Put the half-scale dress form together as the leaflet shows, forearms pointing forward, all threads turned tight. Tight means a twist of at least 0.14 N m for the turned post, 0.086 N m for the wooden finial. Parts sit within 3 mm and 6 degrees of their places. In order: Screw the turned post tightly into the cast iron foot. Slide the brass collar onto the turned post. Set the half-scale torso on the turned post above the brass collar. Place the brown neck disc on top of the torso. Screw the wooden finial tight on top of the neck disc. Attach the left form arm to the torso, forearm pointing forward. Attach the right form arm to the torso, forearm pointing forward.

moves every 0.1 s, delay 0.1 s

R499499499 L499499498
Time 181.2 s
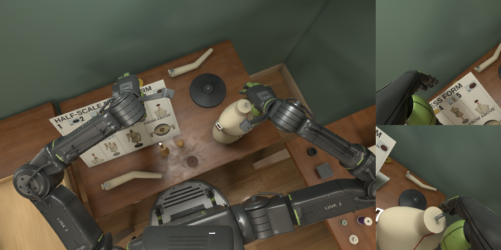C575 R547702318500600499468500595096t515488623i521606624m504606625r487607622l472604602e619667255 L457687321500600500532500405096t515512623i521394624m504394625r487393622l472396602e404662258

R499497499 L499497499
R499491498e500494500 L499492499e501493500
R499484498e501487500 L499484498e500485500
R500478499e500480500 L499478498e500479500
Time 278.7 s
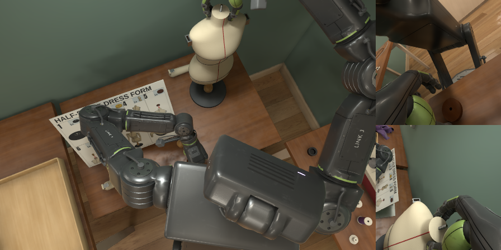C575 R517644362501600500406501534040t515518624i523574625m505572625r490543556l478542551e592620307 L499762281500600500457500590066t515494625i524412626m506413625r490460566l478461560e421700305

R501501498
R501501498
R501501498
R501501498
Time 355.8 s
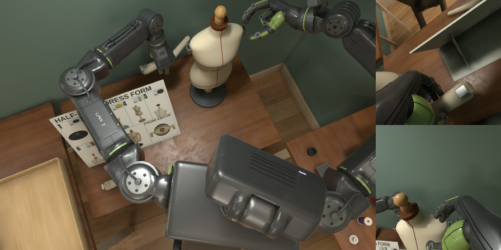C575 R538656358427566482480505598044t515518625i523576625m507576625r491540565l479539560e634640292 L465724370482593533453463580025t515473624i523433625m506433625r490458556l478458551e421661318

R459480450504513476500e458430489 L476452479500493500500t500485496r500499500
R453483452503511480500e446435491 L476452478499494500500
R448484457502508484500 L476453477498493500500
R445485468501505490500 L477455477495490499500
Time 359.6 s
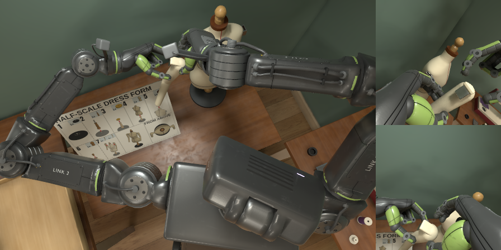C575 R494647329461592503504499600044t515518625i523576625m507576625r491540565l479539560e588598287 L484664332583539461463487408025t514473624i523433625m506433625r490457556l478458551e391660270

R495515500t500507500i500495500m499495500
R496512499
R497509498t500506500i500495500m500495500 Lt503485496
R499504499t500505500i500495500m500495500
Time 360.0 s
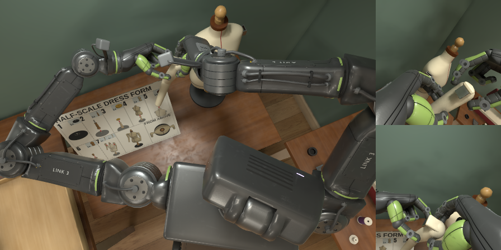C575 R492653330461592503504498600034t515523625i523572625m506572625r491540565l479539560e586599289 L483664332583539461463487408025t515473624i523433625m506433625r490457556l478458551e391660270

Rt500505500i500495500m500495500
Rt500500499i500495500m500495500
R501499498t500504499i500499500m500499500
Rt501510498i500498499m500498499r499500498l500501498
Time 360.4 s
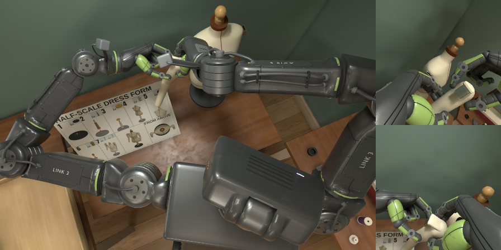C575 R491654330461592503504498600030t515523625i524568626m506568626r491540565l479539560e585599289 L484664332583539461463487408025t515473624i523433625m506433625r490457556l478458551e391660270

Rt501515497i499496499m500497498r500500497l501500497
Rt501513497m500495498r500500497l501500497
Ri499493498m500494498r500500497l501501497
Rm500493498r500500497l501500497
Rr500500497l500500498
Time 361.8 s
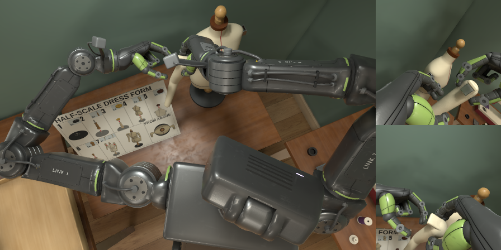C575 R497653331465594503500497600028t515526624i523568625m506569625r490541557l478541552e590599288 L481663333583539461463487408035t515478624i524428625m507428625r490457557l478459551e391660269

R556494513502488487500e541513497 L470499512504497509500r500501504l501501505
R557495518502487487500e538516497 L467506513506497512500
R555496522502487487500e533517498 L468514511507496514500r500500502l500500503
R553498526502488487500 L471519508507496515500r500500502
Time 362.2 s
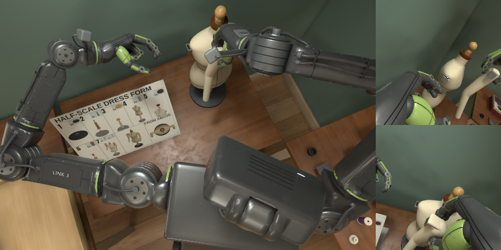C575 R521651337482598501482496598028t515526624i523568625m506569625r490543556l478541551e608605287 L468664339579552467468488406044t515483624i524424625m507424625r490460562l479461557e390660268

R550500530502490489500 L478519506506496513500r500500502l500500502
R545503535501492492500 L486516504505497510500r500500502
R537510540501495495500e508517510 L493509501503499506500r500500502
R528516543501498497500
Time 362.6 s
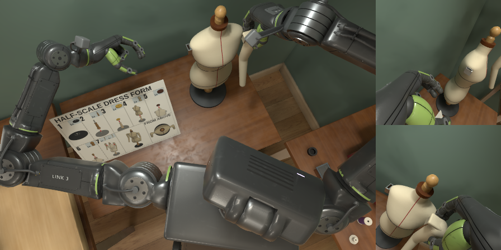C575 R542651351497600502467497594028t515526624i523568625m506569625r490543556l478541551e619614289 L457673342569568476476491403044t515483624i524424625m507424625r490460565l479461559e390661264

R514523540
R502529535
R494529525
R492524515
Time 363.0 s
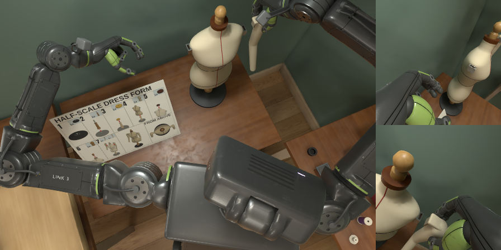C575 R549662369500600502465498593028t515526624i523568625m506569625r490543556l478541551e617621296 L457674343568570477476491403044t515483624i524424625m507424625r490460566l479461559e390661264

R495513506501500500500
hold
hold
hold
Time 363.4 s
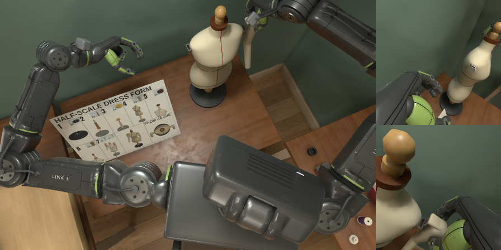C575 R546669374500600502465498593028t515526624i523568625m506569625r490543556l478541551e615624300 L457673342568570477476491403044t515483624i524424625m507424625r490460566l479461559e390661264

R499500498e497496500
R498501498
R498502498
R499504498
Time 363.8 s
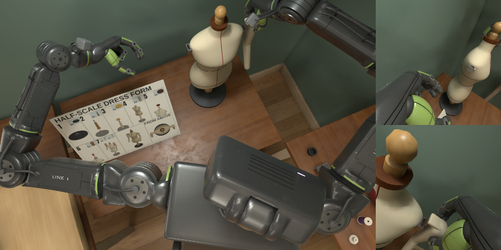C575 R546669373500600502464498593028t515526624i523568625m506569625r490543556l478541551e614623300 L457673342568570477476491403044t515483624i524424625m507424625r490460566l479461559e390661264

R500505498
R501505498
R502507498
R501508499
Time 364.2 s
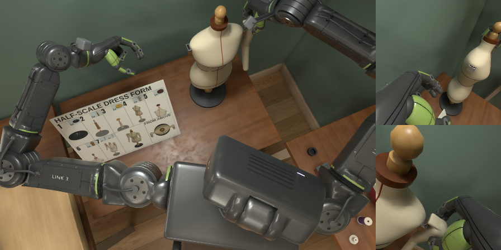C575 R545671373500600502465498593028t515526624i523568625m506569625r490543556l478541551e614624300 L457673342568570477476491403044t515483624i524424625m507424625r490460566l479461559e390661264

R501507499
R501505499
R501502498
R501500498
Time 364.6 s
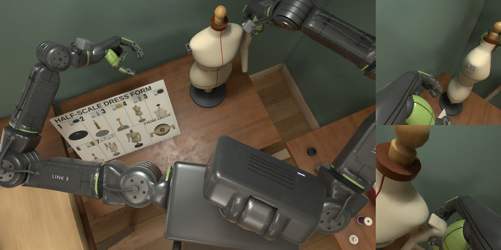C575 R545675373500600502465498593028t515526624i523568625m506569625r490543556l478541551e615626301 L457673342568570477476491403044t515483624i524424625m507424625r490460566l479461559e390661264

hold
hold
R501498499t502509498i500495499m500496499
Rt501503500i500498500m500499500
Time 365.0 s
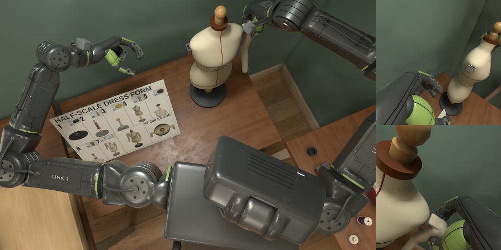C575 R545675373500600502465498593028t515526624i523568625m506569625r490543556l478541551e615626301 L457673342568570477476491403044t515483624i524424625m507424625r490460566l479461559e390661264

Rt500499500i500501500m500501500
R501497498 L500500497500501500500t500499500
R501492498t499498500i500503500m500503500 L498508489502508500500i500501500
R501487498t500496500i500505500m500505500 L495518479505517500500e499506491
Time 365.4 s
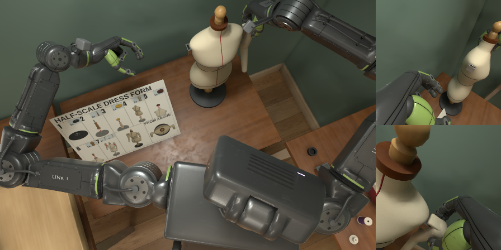C575 R545674373500600502464498593031t515524625i524570626m506570625r490543556l478541551e615626301 L456674342567570475474491404044t515482624i524424625m507424625r490460566l479461559e390661264

R500482498t500492500i500507500m500507500r500498504l500499502e498500501 L492528469508526499500e499509489
R500480498t500494500r500499503l500498505e495491498 L489536461509533499500
R501481499r500498506l500499504 L489541456511538499500
R502484498r500500504 L489546453511540499500
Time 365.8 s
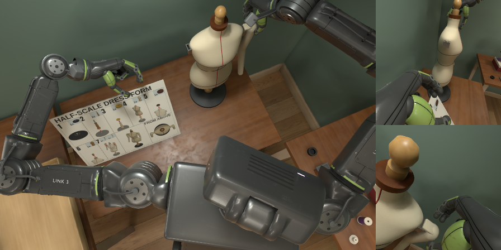C575 R545667373500600503464497593045t515517625i524577626m507577626r490542559l478540555e614623300 L452688327554573458437503423043t515482624i524425625m507424625r490460566l479461559e389664259

R502490498r500500504l501500502 L488546453512542499500
R502496499500501500500r500500502 L488545452512542499500
Rr500500502l500500502 L489546451512542499500
Rr500500502l500500502 L489547451512542499500
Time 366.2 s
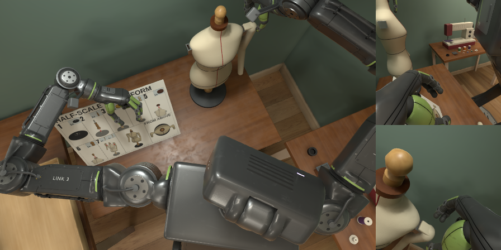C575 R545664373500600502465498594046t515516625i524577626m507577626r490541564l479540557e613622299 L446709306526581447404514475043t515482624i524425625m507424625r490460566l479461559e389665258

L488548452512542499500
Rr500499501 L488549451512542499500
Rr500499501 L489549452512542498500
Rl501499501 L490549454512542498500
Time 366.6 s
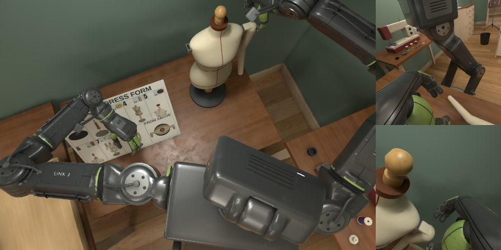C575 R545664373500600502465498594046t515516625i524577626m507577626r490541566l478540559e613622299 L440731285496590457409514539043t515482624i524425625m507424625r490460566l479461559e389664259

L491550458512540499500
L492548462512537498500
L494541470510531498500
L496531480507523499500
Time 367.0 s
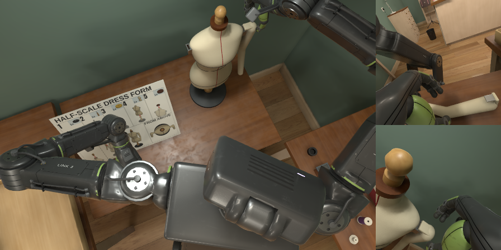C575 R545664373500600502465498594046t515516625i524577626m507577626r490540566l479539560e613622299 L436753268479596481446505584043t515482624i524425625m507424625r490460566l479461559e390664263

L498517490504513499500
L500504496
hold
hold
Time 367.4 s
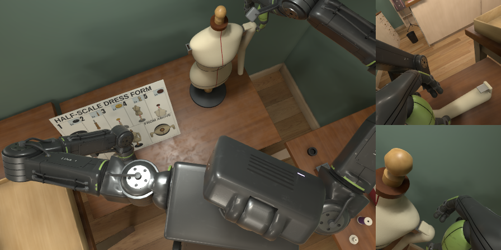C575 R545664373500600502465498594046t515516625i524577626m507577626r490540566l479539560e613622299 L435760264478597489461501592043t515482624i524425625m507424625r490460566l479461559e391666268

hold
hold
L500499500
L498499501
hold
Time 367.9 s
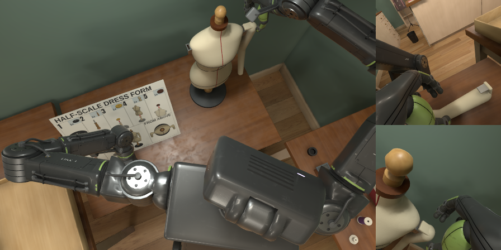C575 R545664373500600502465498594046t515516625i524577626m507577626r490540566l479539560e613622299 L435759264478597489461501592043t515482624i524425625m507424625r490460566l479461559e391666268

hold
L502507499500500501500
L503515499
L503521499
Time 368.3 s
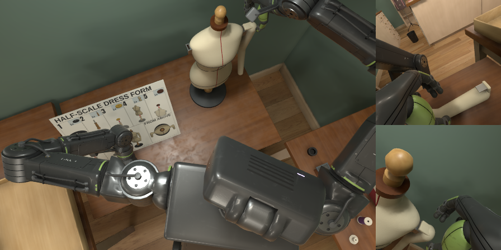C575 R545664373500600502465498594046t515516625i524577626m507577626r490540566l479539560e613622299 L434761265477597489460501592043t515482624i524425625m507424625r490460566l479461559e391666269

L502523498501500500500t500496500i500504500m500505500e506513514
L502520498
L501513498t500496500i500504500m500505500
L501505499t500496500i500504500m500505500
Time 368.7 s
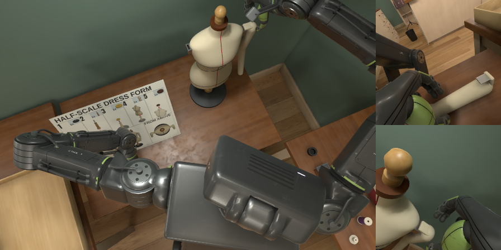C575 R545664373500600502465498594046t515516625i524577626m507577626r490540566l479539560e613621299 L434770264476597489461500592037t515479624i524428625m507428625r490460566l479461559e393671276

L501501499m500505500
L501499499t500496500i500503500m500505500
Lt500496500i500504500m500505500
Lt500501500m500502500
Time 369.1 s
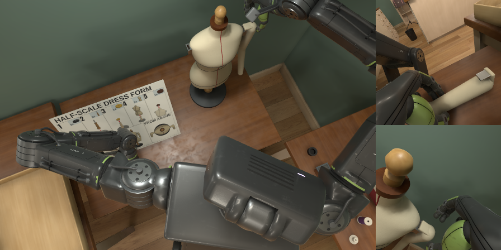C575 R545664373500600502465498594046t515516625i524577626m507577626r490540566l479539560e613621299 L434772265476597490461500592028t515476624i524431625m507433625r490460566l479461559e394672277

Lt500498499i500499500
Lt500493499i499500500m500502499r500500499l500500499
Lt501487497i499502499m500504498r500500497l500500497
Li500505499m499505498l501500497
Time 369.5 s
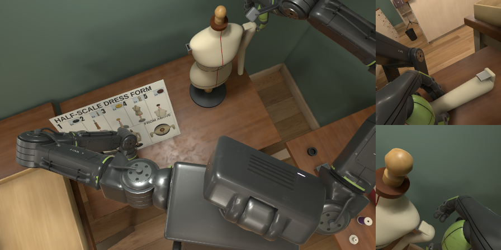C575 R545664373500600502465498594046t515516625i524577626m507577626r490540566l479539560e613621299 L434772264476597490461500592027t515475624i523432625m507434626r490460566l479461559e394672277

Li500506499m499507498r500500497
Lt500490498r500500497l501499498
Ll500500498
L501499499r500500497l500500498
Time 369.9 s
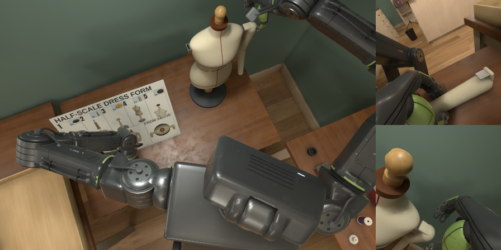C575 R545664373500600502465498594046t515516625i524577626m507577626r490540566l479539560e613621299 L434772264476597490461500592025t516474624i524433625m506435626r490460562l479460556e394672277

Lr500500497l500500498
hold
Lr499499498l500499498
hold
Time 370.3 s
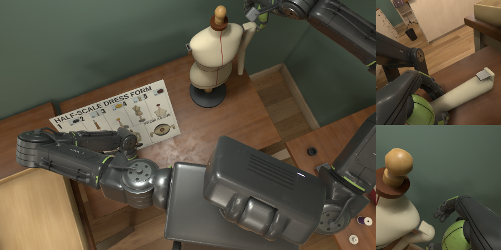C575 R545664373500600502465498594046t515516625i524577626m507577626r490540566l479539560e613621299 L435772265476597490461500592025t515474624i524433625m506435626r490459558l479460552e394672277

hold
L501493499r500499499l500499499
L502485499
L504473500499499500500
L506461502498498501500r500499499
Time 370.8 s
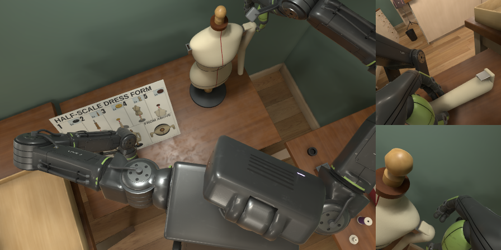C575 R545664373500600502465498594046t515516625i524577626m507577626r490540566l479539560e613621299 L435768264476597489461501592025t515474624i524433625m506435626r490458557l478458551e393671275

L510451506496495501500
L515444510492491502500
L521442515486485503500
L526443519482481503500
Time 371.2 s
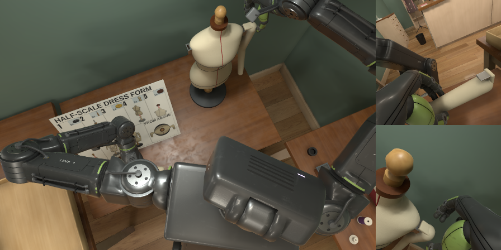C575 R545664373500600502465498594046t515516625i524577626m507577626r490540566l479539560e613621299 L440746268477595478451508587025t515474624i524433625m506435626r490458556l478458551e391665268

L531446523480478503500
L534449525478477503500
L537451527477476503500
L539454528477476503500
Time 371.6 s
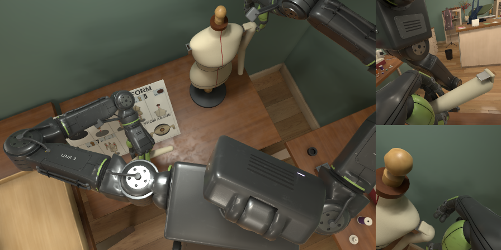C575 R545664373500600502465498594046t515516625i524577626m507577626r490540566l479539560e613621299 L454723277487582444426529561025t515474624i524433625m506435626r490458556l478458551e392665275

L540458529478477503500e510499527
R501498496500498500500t500501500i500499500m500499500 L540461530479477503500
R502494486501491499500 L539465530479478503500
R503490475502483499500 L537469528481480502500
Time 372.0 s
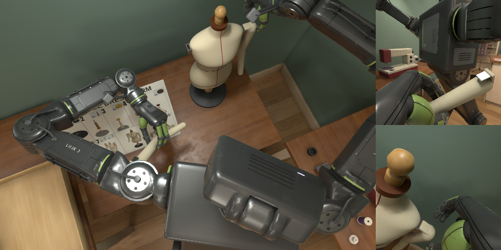C575 R545664372500600502462498593045t515517625i524577626m507577626r490540566l479539560e613622299 L471704290508560420411539521025t515474624i524433625m506435626r490458556l478458551e396665286

R503488469502480500500 L531476522485484502500e505513508
R504489468502480500500 L525482517488487501500e504523503
R503489470502480499500 L521486515489488501500e504528500
R503489466502477499500 L524485519488486501500e505528500
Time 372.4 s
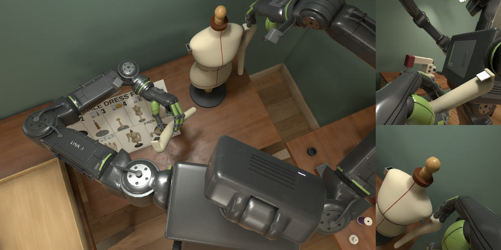C575 R547659360500600506437495578044t515517625i524576626m507576626r490540566l479539560e622624294 L483694299525542413408539493025t515474624i524433625m506435626r490458556l478458551e399670290

R505488454502469499500 L534482525484482502500e509532503
R508487444503462499500 L543482528480479502500e511531504
R510489439503460499500 L549487524478478502500e511526504
R509493438503459499500 L553496515479477502500e511528500
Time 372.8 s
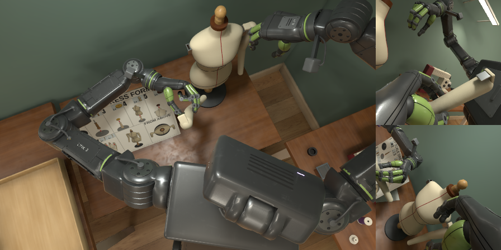C575 R549654339498599511408494539044t515517625i524576626m507576626r490540566l479539560e632629288 L499687311548520414414530459025t515474624i524433625m506435626r490458556l478458551e402683291

R507498438503459498500 L554508502479477503500e512536493
R505505440503459498500 L553517490480479503500e515541488
R502515444503459498500 L552525481483482502500e520544486
R500525451503459499500 L550531477487486501500e524542488
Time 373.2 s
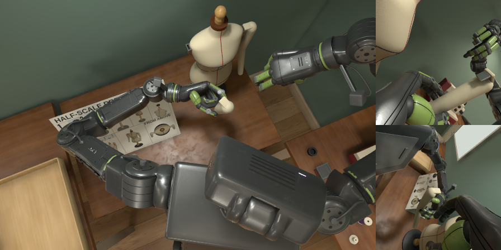C575 R552655314493599514403496478044t515517625i524576626m507576626r490540566l479539560e639636284 L523691312572498430431509428025t515474624i524433625m506435626r490458556l478458551e408698289

R498535461502461499500 L546534476492490501500e525535494
R496538472502465498500 L539534478496494501500e525528498
R495535483502472498500 L529530483
R496526491501480499500 L519523489
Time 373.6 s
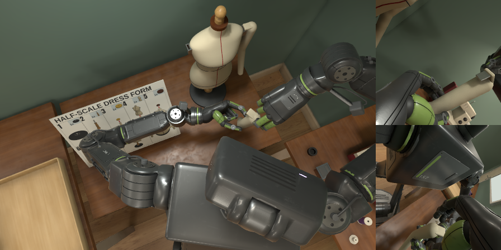C575 R552670299487598513429500430044t515517625i524576626m507576626r490540566l479539560e639645288 L542706304580491441440500420025t515474624i524433625m506435626r490458556l478458551e418714286

R497513496500490500500 L509511494
L502502497
hold
R500499498
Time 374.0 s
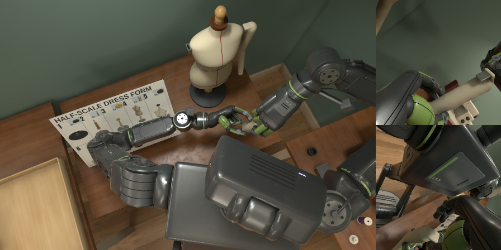C575 R551675297486598512439500421044t515517625i524576626m507576626r490540566l479539560e637649291 L546710302580492441440500420025t515474624i524433625m506435626r490458556l478458551e423719285

hold
hold
R498500500 L499499499
hold
